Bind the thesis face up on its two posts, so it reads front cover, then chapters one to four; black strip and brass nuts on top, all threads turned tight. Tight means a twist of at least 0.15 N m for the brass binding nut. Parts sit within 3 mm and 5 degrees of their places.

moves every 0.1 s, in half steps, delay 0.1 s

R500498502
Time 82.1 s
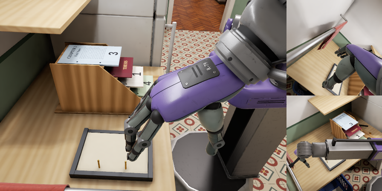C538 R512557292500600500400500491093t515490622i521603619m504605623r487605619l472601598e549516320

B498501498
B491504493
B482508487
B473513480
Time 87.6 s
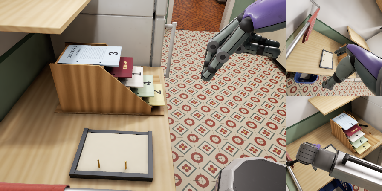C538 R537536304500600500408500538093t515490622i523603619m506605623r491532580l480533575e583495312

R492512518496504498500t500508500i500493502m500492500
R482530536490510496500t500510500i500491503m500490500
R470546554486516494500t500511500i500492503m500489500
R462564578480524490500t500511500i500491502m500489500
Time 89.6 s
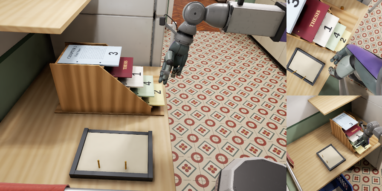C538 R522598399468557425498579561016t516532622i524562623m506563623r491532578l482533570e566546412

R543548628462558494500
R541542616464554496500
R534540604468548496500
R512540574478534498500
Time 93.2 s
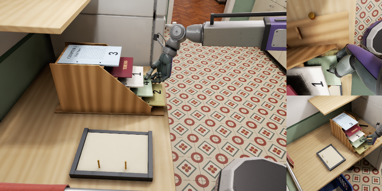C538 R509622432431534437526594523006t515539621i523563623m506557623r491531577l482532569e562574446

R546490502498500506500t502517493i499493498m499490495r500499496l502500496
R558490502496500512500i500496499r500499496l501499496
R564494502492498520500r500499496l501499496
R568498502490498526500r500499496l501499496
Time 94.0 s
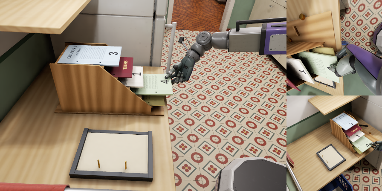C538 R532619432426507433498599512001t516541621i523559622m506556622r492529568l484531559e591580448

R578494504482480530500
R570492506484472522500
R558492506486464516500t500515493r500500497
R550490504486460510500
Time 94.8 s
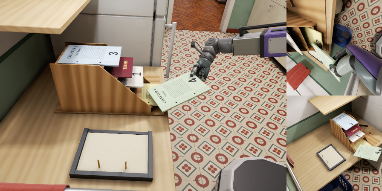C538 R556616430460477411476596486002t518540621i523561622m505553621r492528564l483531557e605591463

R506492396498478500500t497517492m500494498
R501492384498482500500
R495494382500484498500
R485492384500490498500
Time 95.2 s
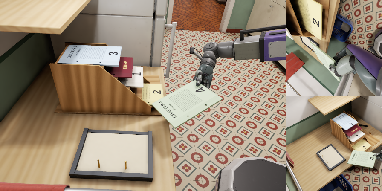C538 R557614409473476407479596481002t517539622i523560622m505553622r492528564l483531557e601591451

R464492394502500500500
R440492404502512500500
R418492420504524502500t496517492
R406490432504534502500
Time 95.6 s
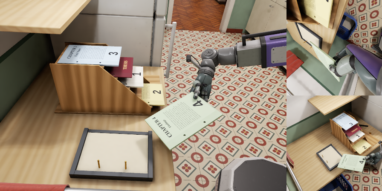C538 R548613388471477407479596483002t517539622i523560622m505553622r492528564l483531557e595589433

R400490438504538502500
R398490440504538502500
R398490440504538502500
R402492442504538502500
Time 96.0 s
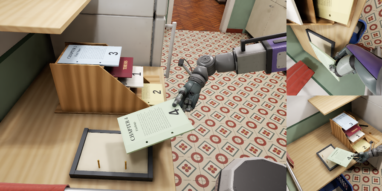C538 R527612376450480416474596492002t517539622i523560622m505553622r492528564l483531557e587587417

R410496446504534502500
R418500448502528502500t495517492i500495499
R434514456502520502500
R448526464
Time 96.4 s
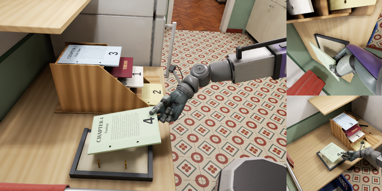C538 R509612365434481427473596500002t516539622i523560622m505553622r492528564l483531557e577587401

R464530474
R476522482500502500500
R488512492
hold
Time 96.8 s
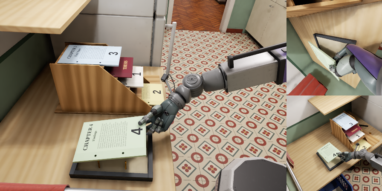C538 R502618360432481429473596501002t516539622i523560622m505554622r492528564l483531557e570592394

R502498502
hold
hold
Rt495518491i500496499m500494497
hold
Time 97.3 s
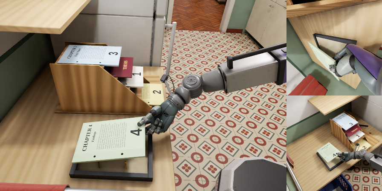C538 R502618360432482429473596501002t516539622i523560622m505554622r492528564l483531557e570592394

hold
R506500502502500500500
R510502504506502498500
R510502504506502498500
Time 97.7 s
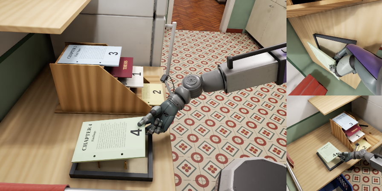C538 R502618360432482429473596502002t515539622i523560622m505554622r492528564l483531557e570592393

hold
hold
hold
hold
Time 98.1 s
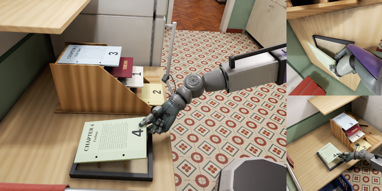C538 R503619361431485429474597505002t515539622i523560622m505554622r492528564l483531557e571592393

R502502498502498500500
R502508496
R502512498502498498500
R502512500
R502510502
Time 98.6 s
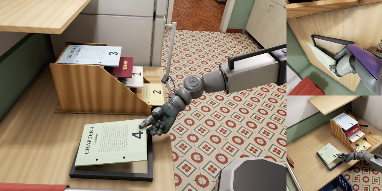C538 R503621360432487428475597506002t515540622i523560622m505554622r492528564l483531557e571593393

R502510502502500498500
R502506502506500492500
R502502502510500486500
R502502500512500482500
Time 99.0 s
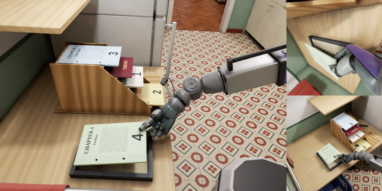C538 R503623360431490428478597507002t515540621i523560622m505554622r492528564l483531557e570593393

R502502500514502480500
R502502500516502476500
R502502500518502472500
R500504500520502470500m500491495
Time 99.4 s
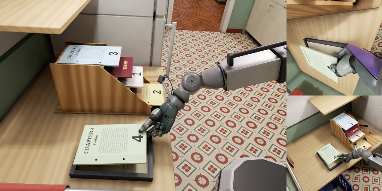C538 R503625360431507428492598517001t514541621i524560622m505555623r492528564l483531557e567587390

R500504500520502468500
R500504500520502468500
R500504500520502470500
R500504500520500474500
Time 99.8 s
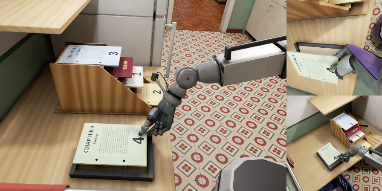C538 R503627360434530431513595529003t513540621i524561622m506556623r492528564l483531557e560580386

R500504500516500478500t501518492m500493496
hold
Rt503520492i498491498m500495498
hold
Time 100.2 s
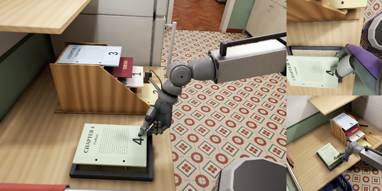C538 R503628361438545435526589537007t511537621i524564623m506554622r492528564l483531557e554576383

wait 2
R502492498t505521492
R502482498
R502472498500500502500
R500468500496500508500
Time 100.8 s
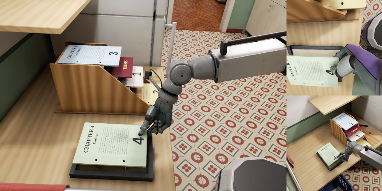C538 R503626360439545435526589537006t511538621i524562623m506555622r492528564l483531557e554574383

R500474500488500518500t506520491m499493496
R502484502482498528500t507519491i499497499m499490495
R502490502478498532500
R502492502476500534500
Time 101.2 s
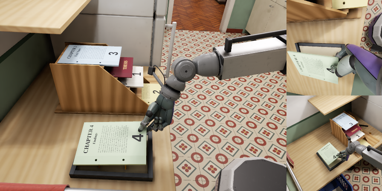C538 R503621360435533432516594531002t513541621i523559622m506556623r492528564l483531557e559574385

R500492502476500534500t502516492i499493498
R502492502476500534500
R500490502476498536500
R500492504476500534500
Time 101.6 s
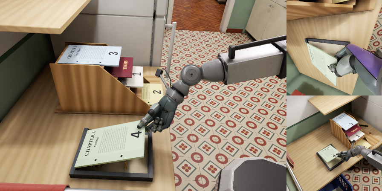C538 R502619360430507429494599515002t517541621i523562623m506555622r492528564l483531557e566582390

R500492504480500530500t500517492m500493497
R500494504486500522500
R502496504492500512500
R502496504496500506500
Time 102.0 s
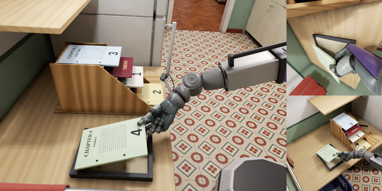C538 R502617360432484429475597502003t517540621i523561622m507554622r492528564l483531557e570591393

R502496502t499518492i500494499m499495498
hold
hold
hold
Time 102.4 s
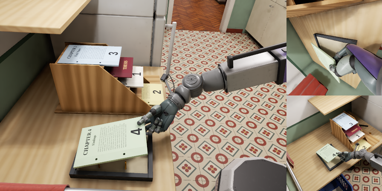C538 R502617360432481429472596501003t517540621i523561623m507554622r492528564l483531557e570592394

R504498500502502502500t498518491
R506500500506504504500
R508504502510506504500
R508504502512508504500
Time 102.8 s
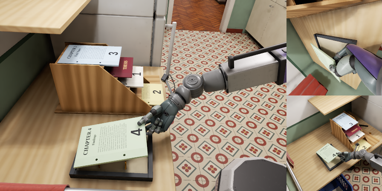C538 R502617360431482430472596503003t516540622i523561623m507554622r492528564l483531557e571592393

R508502502512508504500
R506500500510506504500
R504500502
hold
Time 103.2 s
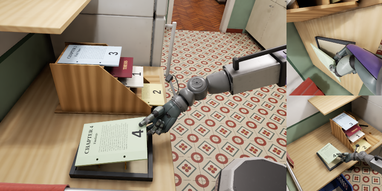C538 R503619360428486432470595513003t516540622i523561623m506554622r492528564l483531557e573591390

hold
hold
hold
R502504500498502502500
R504510500
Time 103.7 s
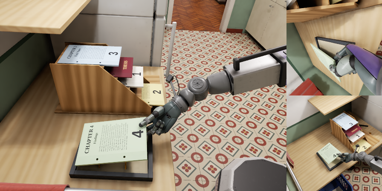C538 R503619360428487432470594513003t516540622i523561623m506554622r492528564l483531557e574592390

R502514500
R500510502
R500510502500500498500t497519491
R502508502502502494500
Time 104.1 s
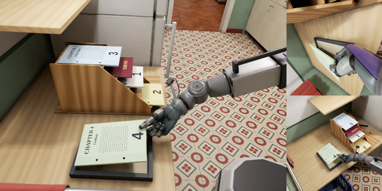C538 R503622360428486433469594513003t516540621i523561622m506554622r492528564l483531557e574594389

R502506500506502488500
R502504498508500484500
R502504498508500478500
R502504498510502472500
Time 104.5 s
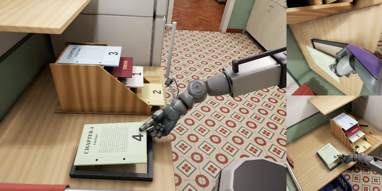C538 R503624360426493433477596516002t515541621i523560622m507555622r492528564l483531557e573593389

R500504498514502468500m499493497
R500502500514502466500
R498502500514504466500t499516492m499491496
R498502500514504466500
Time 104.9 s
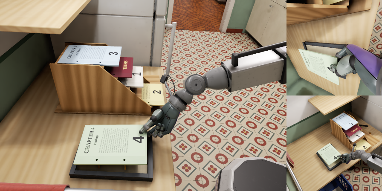C538 R504626360427514434497597524001t514542620i523561622m506556623r492528564l483531557e568585386

R498504500516502466500
R498506500516502466500
R498504500514502470500
R500504498510502476500
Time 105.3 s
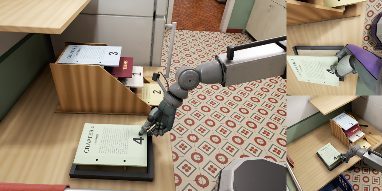C538 R504627361431536437519593532004t513539621i524562623m506555623r492528564l483531557e560578383

R498504498508500486500t502519492i499491498m500494497
hold
hold
hold
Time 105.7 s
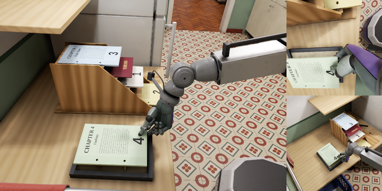C538 R504628361434545439528589535007t513538621i524565623m506554622r492528564l483531557e556576382

Rt503520491m499495497
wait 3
R500492498t504520492
R500482498
R500472498500500502500
R498470500496498508500
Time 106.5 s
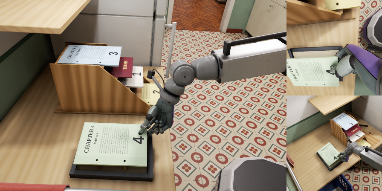C538 R504626361434545439528589536005t513539620i524563623m506556622r492528564l483531557e556574381

R500474500490496518500t505519492m500491496
R500484502484496526500i499496499m500489495
R500490500478496532500
R500492502478496534500
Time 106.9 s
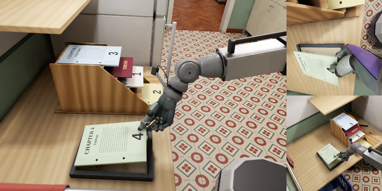C538 R503621360430530435515595528002t516541620i524560622m507555622r492528564l483531557e560574384

R498492502478496536500t501516492i499494498m498492496
R500492500478494536500
R498492502478494534500
R498492502478496534500
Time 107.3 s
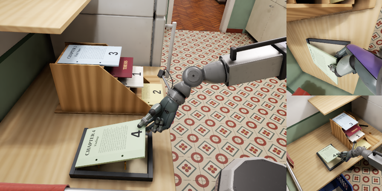C538 R503619360429502430490599513002t517541621i523562622m505555622r492528564l483531557e567583390

R500492502480498528500
R502492502486498522500
R502494504492498514500
Rt498518492m500494498
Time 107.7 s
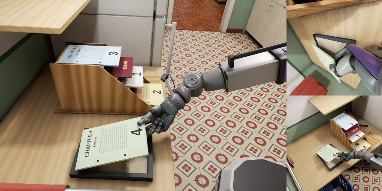C538 R502617360431482429473596502002t518540621i523561622m505554621r492528564l483531557e570591393

hold
R502498500
hold
hold
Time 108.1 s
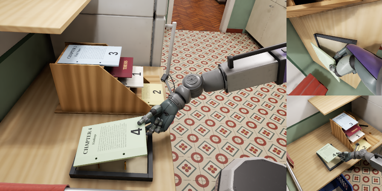C538 R502617360432481429472596501003t517540621i523561622m505554622r492528564l483531557e570592394

hold
R506500502502504502500
R508502502506506504500
R510504500510508506500t497518491
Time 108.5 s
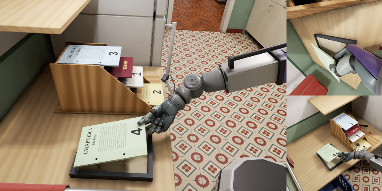C538 R502618360431481430472596503003t517540621i523561622m505554622r492528564l483531557e571592393

R510504500510506504500
R508500502506504504500
R504498502
hold
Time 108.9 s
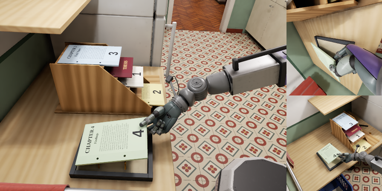C538 R504619360429484432469595509003t517540621i523561622m505554622r492528564l483531557e574592391

R502498500498500500500
hold
R502496502
hold
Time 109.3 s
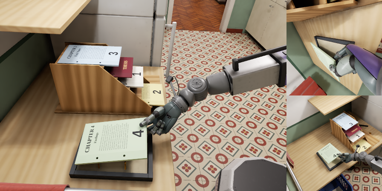C538 R504619360429483432470595508003t516540621i523561622m505554622r492528564l483531557e574593391

Rt496518491i499494499
hold
R502500500
R502506500502500502500
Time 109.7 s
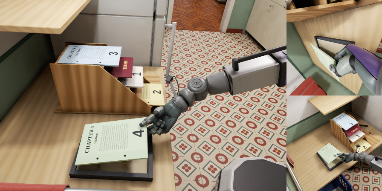C538 R504619360429483432470595508003t516540621i523561623m505554622r492528564l483531557e574593391

R502512500
R502512502502500502500
R500510504
R500510504502500498500
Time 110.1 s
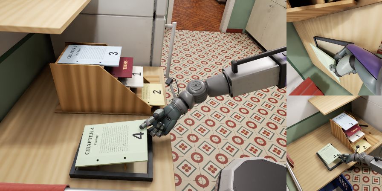C538 R504621360429484431469595510002t516540621i523561623m505554622r492528564l483531557e574594391

R502508502502500494500
R502504500504500488500
R502500500506500486500
R502500500508502484500
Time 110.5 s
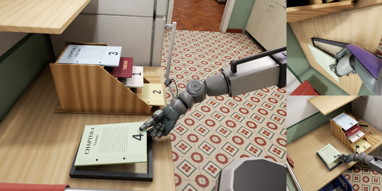C538 R504623361428490431475596512002t515541621i523561623m505555622r492528564l483531557e573594391

R502500500510502482500
R502502500510502478500
R502502500512502474500
R500502500514502470500t496516492m500492496
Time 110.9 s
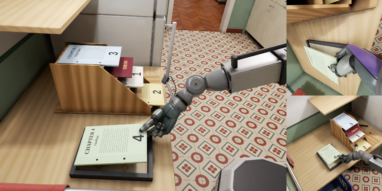C538 R504625361427504432488598519002t515542621i523561623m505555623r492528564l483531557e571589389

R500504500516502470500
R500504500516502468500
R500504500516502468500
R500504500514502468500
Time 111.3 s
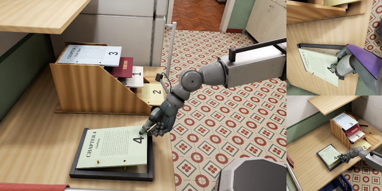C538 R504627361430527434510595529002t514542620i523561623m506556623r492528564l483531557e565582386

R500504500514502472500
R498504498512500476500
R498504498510500482500
Rt499518492i500492498m500495497
